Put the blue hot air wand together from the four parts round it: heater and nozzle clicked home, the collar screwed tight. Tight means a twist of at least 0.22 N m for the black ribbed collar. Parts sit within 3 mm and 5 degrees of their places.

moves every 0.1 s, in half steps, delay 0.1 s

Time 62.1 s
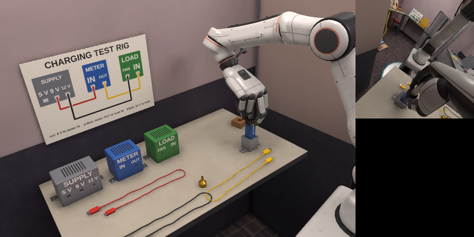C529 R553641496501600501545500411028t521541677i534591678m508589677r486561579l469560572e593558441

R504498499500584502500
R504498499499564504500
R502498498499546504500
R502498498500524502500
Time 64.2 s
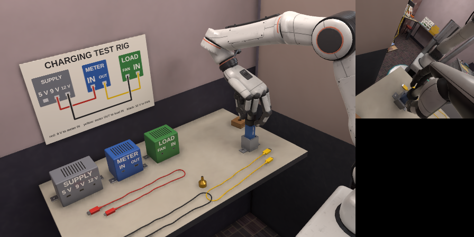C529 R553641496498600500580501440043t522534677i534599678m509599678r486558587l469556580e592556438

R500498498500398498500r500500503l500500503
R500498498500400498500r500500503
R500498498502396498500r500500503
R500498498502396500500r500500503l501499501
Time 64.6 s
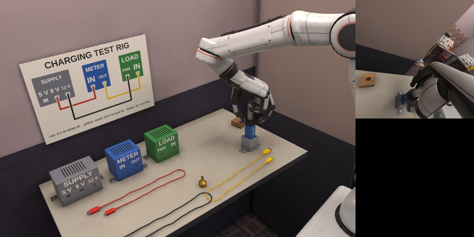C529 R553641496500600499597500523042t522535677i534598678m509598678r486558591l469556584e600550422

R500496498502398500500
R500498498502398500500r500499502
R500498498502400500500
R501498496502400502500r500500501
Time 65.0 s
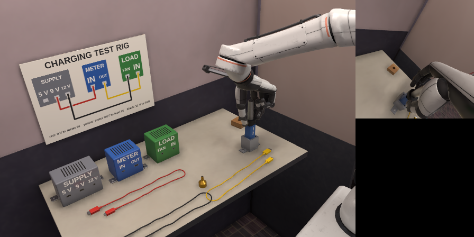C529 R553641496501600499561500579042t522535677i534598678m509598678r486557593l470555585e613547411

R501498496502404502500
R500498498502408502500
R500498498501424504500
R502498498501438504500
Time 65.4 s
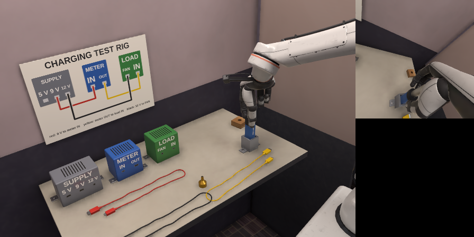C529 R552641496502600499495501600042t522535677i534598678m509598678r486557594l470555585e630548397

R502498498501448504500
R500498500501456504500
R500498500501460504500
R502498500501464504500
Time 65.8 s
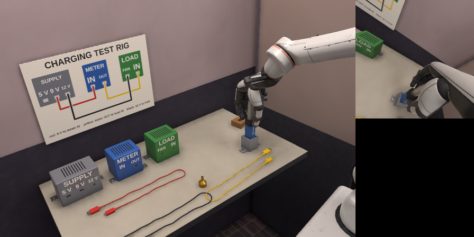C529 R552641496501600500458501591042t522535677i534598678m509598678r486557594l470555585e632549390

R502498500500466502500
R500498500500466502500
R500500500500466502500
R502500500500466502500
